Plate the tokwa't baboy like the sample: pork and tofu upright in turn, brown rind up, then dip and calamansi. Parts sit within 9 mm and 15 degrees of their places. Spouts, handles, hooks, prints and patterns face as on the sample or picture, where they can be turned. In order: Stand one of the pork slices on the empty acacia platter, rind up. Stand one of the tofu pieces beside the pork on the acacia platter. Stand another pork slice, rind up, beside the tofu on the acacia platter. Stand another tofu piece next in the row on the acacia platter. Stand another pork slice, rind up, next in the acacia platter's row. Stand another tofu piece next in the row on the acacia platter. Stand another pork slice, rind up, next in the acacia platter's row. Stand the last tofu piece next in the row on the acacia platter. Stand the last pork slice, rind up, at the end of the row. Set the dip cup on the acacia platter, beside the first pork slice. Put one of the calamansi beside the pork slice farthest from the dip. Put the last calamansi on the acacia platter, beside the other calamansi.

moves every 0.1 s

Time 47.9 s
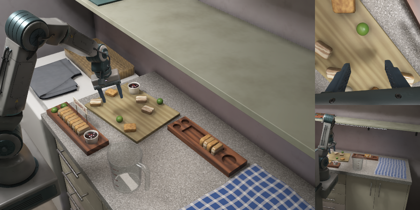C538 R447728554517598510403518485063e402618486

R452508526515506510500
R459511523514506511500
R468513520513506511500
R481514514510505509500
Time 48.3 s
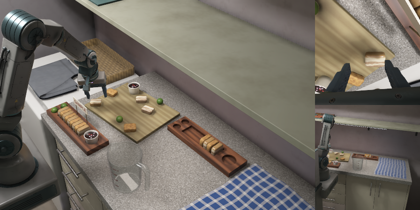C538 R429732563504596528400505497063e401618485

R491511509507503506500
R496507504
hold
hold
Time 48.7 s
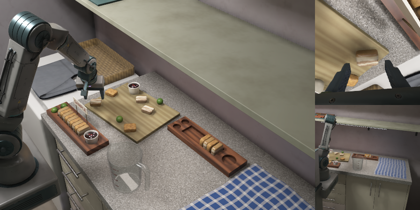C538 R426736565500594534400500500063e405619485

hold
R501506501500500500495
R501513503
R501519506
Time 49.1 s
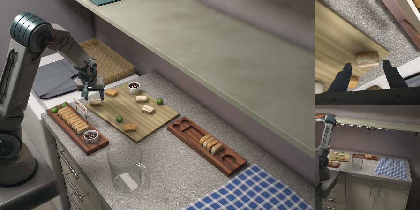C538 R427738566500594534400500500058e406620487

R501520507
R500517506
R500511504
R500505502
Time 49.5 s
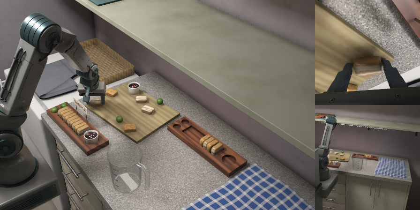C538 R427745568500594534400500500058e410623492

hold
hold
hold
R501500499501501500487
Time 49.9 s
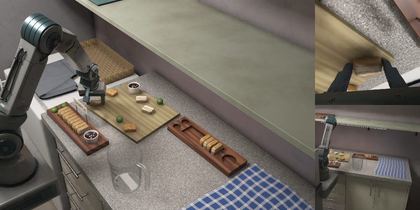C538 R427745569500594534400500500053e410623493

hold
R500500500500500500500
hold
R500499500500498500500
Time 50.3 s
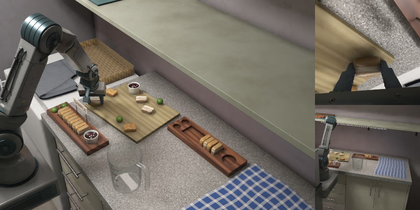C538 R427745568500594534400500500046e410623493

R500495500500496500500
R500494500500490500500
R500496500500483500500
R500499499500479500500
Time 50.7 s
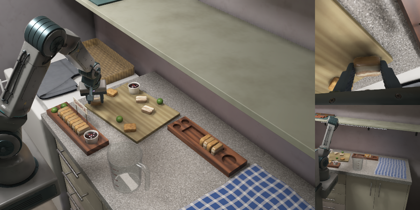C538 R427743568494594534402500482046e414624489

R501499499500478500500
R500501500500481500500
R500503500500486500500
R500505500500492500500
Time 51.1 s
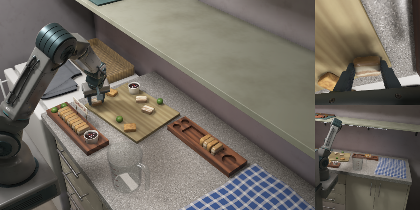C538 R427744568486594532409501459046e422628486

R500505500
R500503500
hold
hold
R500500500499500500516
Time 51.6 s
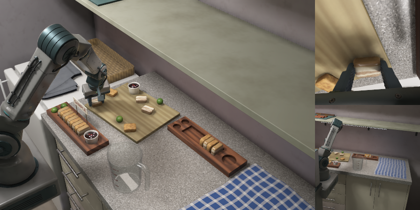C538 R427745568486594532409500458046e423629486

hold
R500500500500500500500
hold
hold
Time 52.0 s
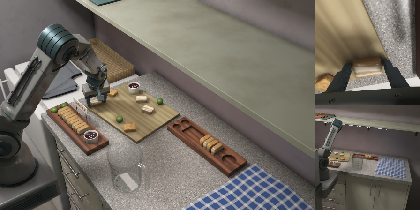C538 R427745568486594531409500458062e423629487

hold
R500495499
R501489497
R502482495502500501500
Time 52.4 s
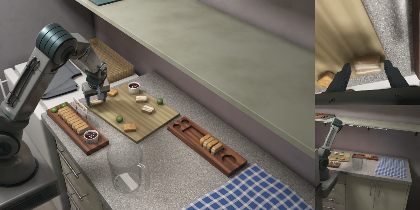C538 R427742568486594531409500458062e422629485

R503478493504500502500
R504479489508500504500e507500465
R505483487510500505500
R506494489509500505500
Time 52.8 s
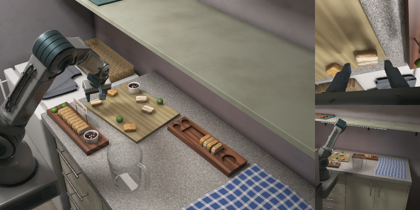C538 R429734563481589542409500458062e424628472

R503504493506499503500
R500507498503500502500
hold
hold
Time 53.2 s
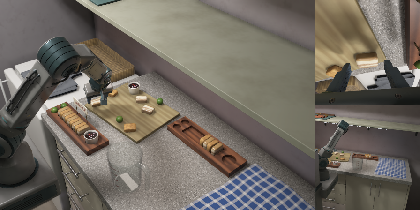C538 R430736562479587545409500458062e428631468

hold
R499505504500499500500
R498511508
R497516511500499500500
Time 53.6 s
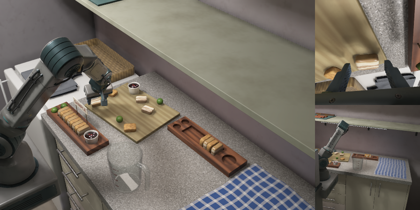C538 R429739564478587545410500457062e429632470

R496518512
R496515509
R497511506
hold
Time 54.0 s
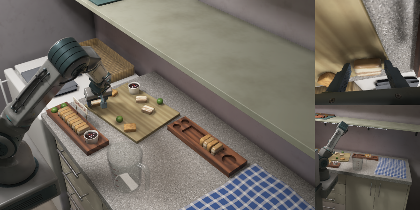C538 R427745568478587545410499457062e432635475

R500502500
R500500500
hold
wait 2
R500500500500499500483
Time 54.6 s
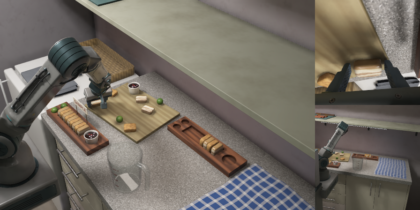C538 R427745568478587545410500457062e433635476

hold
hold
R500500500500500500497
R500495500
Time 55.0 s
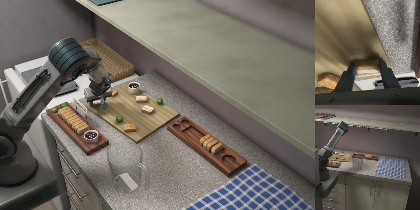C538 R427745568478587545410500456043e433635476

R500486500
R500478500
R500474499
R500478500
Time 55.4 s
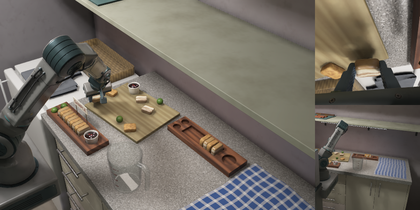C538 R427737568478587545410500456043e429632473

hold
hold
R500500500
hold
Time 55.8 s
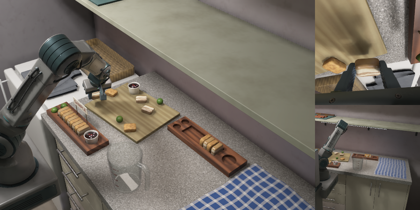C538 R427734568478587545410500456043e428631472

hold
R504497498498500498500
R509494495496500496500
R519492490492499492500
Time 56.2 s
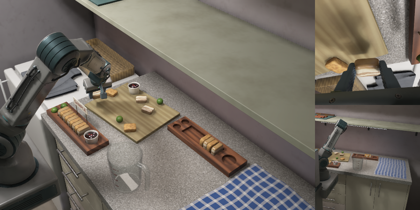C538 R429733567480588542410501456043e425629472

R529492485488499489500
R541492480486499488500
R547492475485498488500
R551494472485498488500
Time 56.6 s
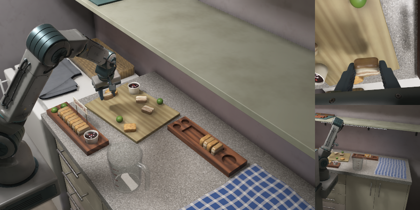C538 R445730559494597525412507453043e419625477

R551495473485498488500
R551497474485499489500
R551498474484499489500
R551499473484498489500
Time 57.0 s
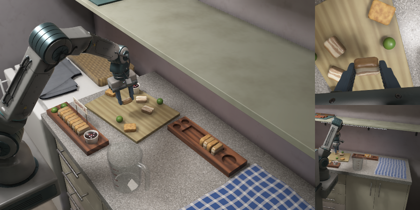C538 R466729548510599504414510449043e420626481

R551499473484498489500
R551500473484498489500
R551500474484498489500
R550501474484498489500
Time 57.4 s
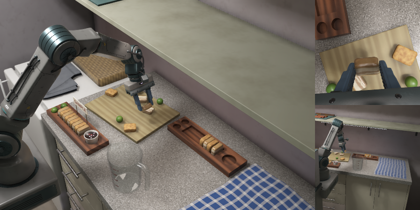C538 R487729537525595483418511444043e425630486

R551502473484499490500
R551503473483499490500
R551504474483499490500e520523514
R550505474483498490500e521525513
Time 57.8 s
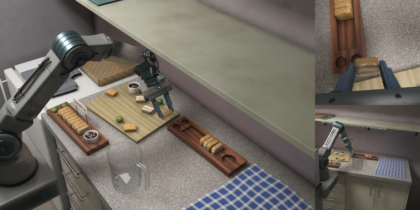C538 R508730527538584462420509440043e432638492

R550506473483498491500
R550507474483499491500
R548509474483499491500
R542512477483499491500
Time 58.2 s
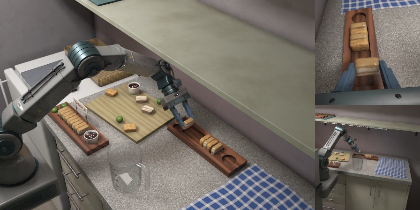C538 R529733516549567444422504437043e441651499

R534513481484499491500
R522513489487499493500
R512511493491499496500
R504507497
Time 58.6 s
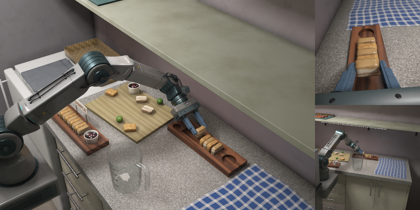C538 R540738510555551434423500436043e445662505

R501503498499500499500
hold
hold
hold
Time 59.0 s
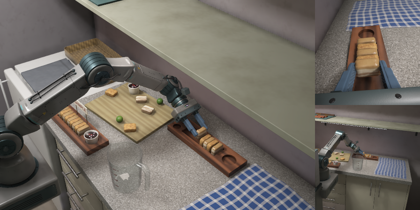C538 R540738509555550433423500436043e446663505

R501503500
R502507499
R502511498
R501511498
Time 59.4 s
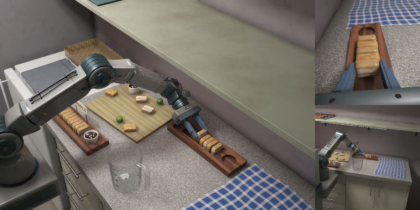C538 R541742509555550433423500436043e446664505

R501509498
R502506498
hold
hold
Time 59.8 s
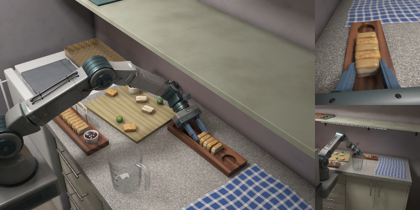C538 R541744508555550433423500436043e447666505

hold
hold
R500500500500500500521
hold
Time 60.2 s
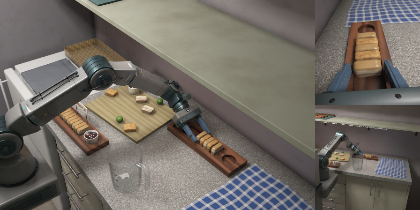C538 R541744508555550433423500436064e447666505

hold
hold
hold
hold
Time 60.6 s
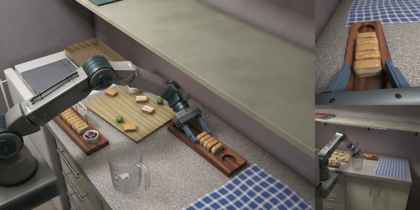C538 R541744508555550433423500436064e447666505

hold
R497496503
R495491506501500499500
R490485510504501496500
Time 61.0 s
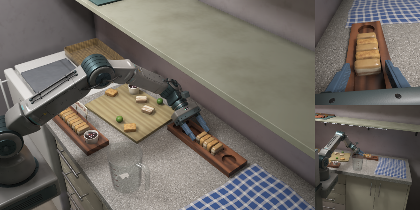C538 R540741510556550434423502436064e446665506

R486481512509503491500e489478497
R482482513518506482500
R479485512526509475500
R475489512530512474500
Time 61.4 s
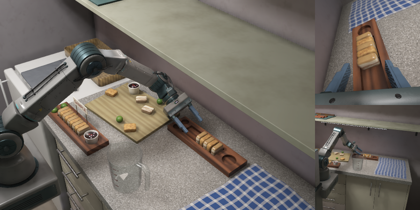C538 R532734515563552442423539450064e440653504

R474490511532513475500
R474492511532514477500
R473493510533516479500e481477493
R473494510533517481500
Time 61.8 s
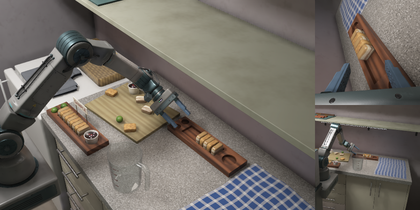C538 R520731520569555453435576494064e431642503

R474494509533519482500
R473494510533520484500
R472495510533522486500
R472496509532524488500
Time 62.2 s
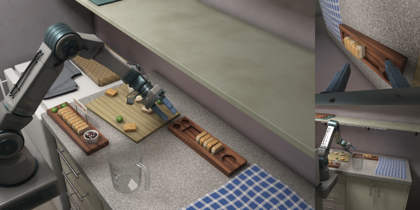C538 R509729524568561460459578548064e423634501

R472497509531526489500
R472498509530527490500
R472498509529529491500
R471499509528531492500
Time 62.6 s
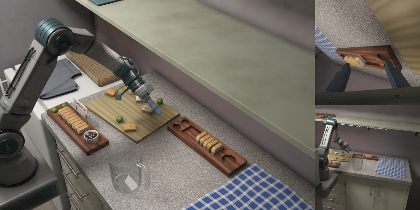C538 R497728527561569461496552585064e417630500

R472499509526533493500e493495499
R471501508524535494500e496497500
R472501507522537495500
R471502507519539496500
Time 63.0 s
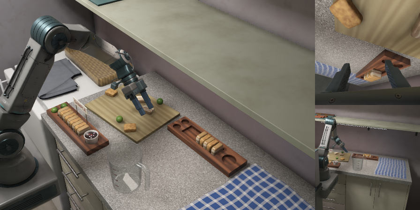C538 R485728530546578458546520587064e414628500

R471503507517540496500
R471506506514542496500
R472507506512543496500
R474511503509543497500
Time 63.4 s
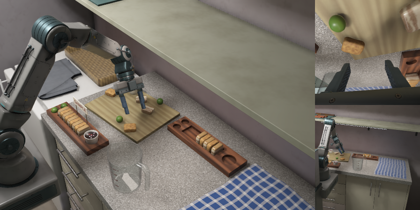C538 R473730533522585452588503547064e414629504

R477515501506540498500e510510507
R484515499503531499500
R492512497501520499500
R497507498501510499500
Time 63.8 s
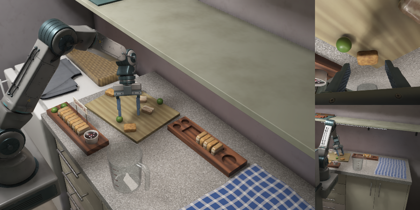C538 R467735532504586450600500508064e417633506

hold
hold
hold
R501505497
R502512493
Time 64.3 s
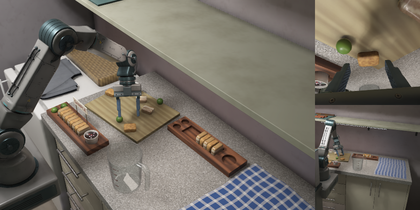C538 R467737532504587451600500507064e418634507

R502518490500499500500
R502519489
R501515491
R501511494
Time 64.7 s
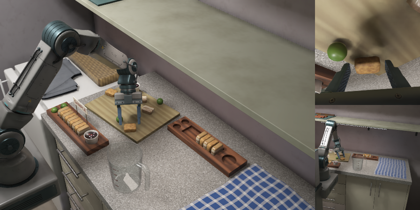C538 R468744528504587451600500508064e420635507

R500506497
hold
hold
hold
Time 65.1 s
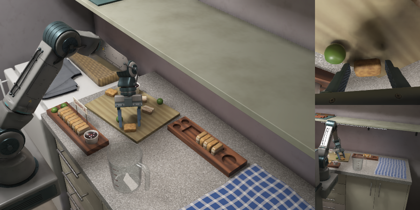C538 R468745527504587451600500508064e420636507

R500500500500500500481
hold
hold
R500500500500500500497
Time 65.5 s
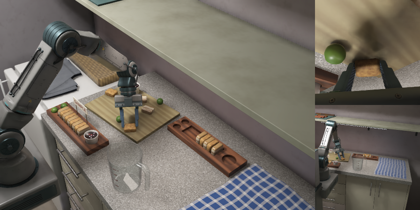C538 R468745527504587451600500508043e420636507

hold
hold
R500498500
R500491500
R500482500
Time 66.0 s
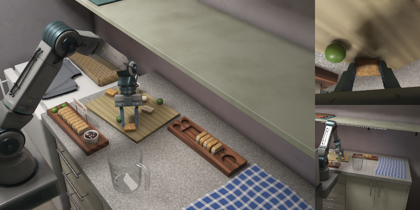C538 R468744527504587451600500508043e420635507

R500475500
R500474499
R500484499
R500494500
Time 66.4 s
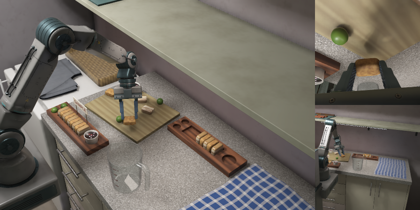C538 R468735527505587451600499508043e416631504

hold
hold
hold
R503496499499494503500e504501496
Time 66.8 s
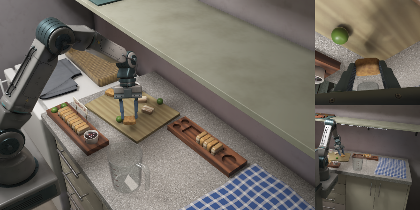C538 R468735527504587451600500508043e416631504

R508493498497487506500
R517491496495476510500
R523491496493467514500
R527492495492462516500
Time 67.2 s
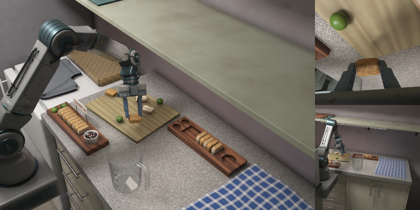C538 R474731526509584447591514539043e419633503

R529494495491462517500
R529496495489462518500
R529497495488462518500e516510497
R529497495488463519500
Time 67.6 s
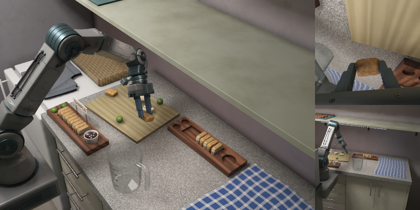C538 R486730524519580443552541575043e425636502

R529498494487464519500
R529499495485464519500
R529499495484465520500
R529500495484466520500
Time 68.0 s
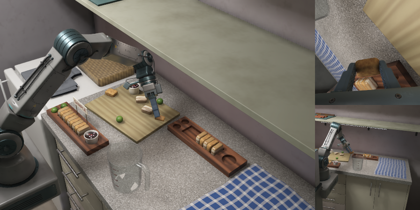C538 R498729522528574439496564577043e430641501

R529501494483466521500
R529501495482466521500
R529501495481467521500e514515498
R529502494480468521500e514515498
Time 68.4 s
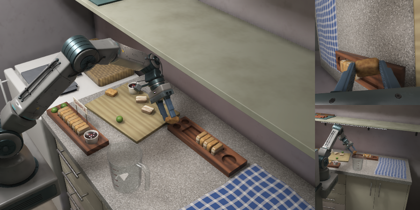C538 R511729520537568437445571544043e436646501

R529503494479469522500e513516500
R528504495478470522500e512516501
R528505494477471522500
R528506493476471522500
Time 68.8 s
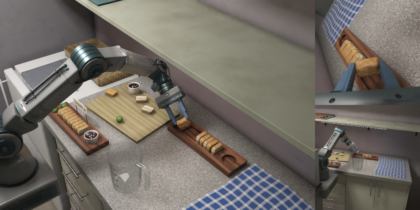C538 R523731518545561434416554493043e441653501

R528507493476472522500
R526510493475473523500
R524512492475475522500
R517512494480481517500
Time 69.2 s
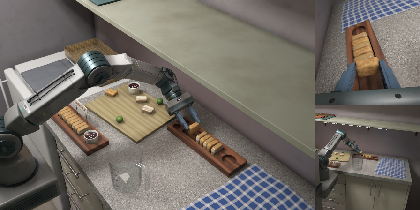C538 R534736515552553433417515446043e446661502

R510510496487488511500
R504506498494494505500
hold
R500499499500499500500
